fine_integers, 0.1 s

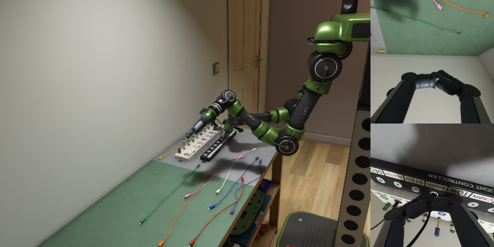R 625 24 844, 48 -14 -86, -20 94 -27, 0, tips 0 -18 145, 12 -21 97, -12 20 146. L 573 493 1073, 58 47 -66, -36 88 32, 0, tips 0 18 145, 12 21 97, -12 -20 147. Base. Camera -52 1500 1624, 50 -78 -39, -85 -52 -7
62519,2363,84374,-3585,26221,-2922,0,0,-1756,14531,1151,-2133,9697,-1152,1975,14639,57271,49291,107342,-2946,23461,5657,0,0,1776,14529,1152,2143,9736,-1151,-1977,14665,0,0,0

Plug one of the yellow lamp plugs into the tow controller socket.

62235,2444,84675,-3585,26222,-2920,0,0,-1741,14492,1152,-2120,9696,-1152,1938,14612,57273,49289,107333,-2944,23462,5660,0,0,1808,14582,1151,2138,9784,-1152,-1951,14634,0,4,3
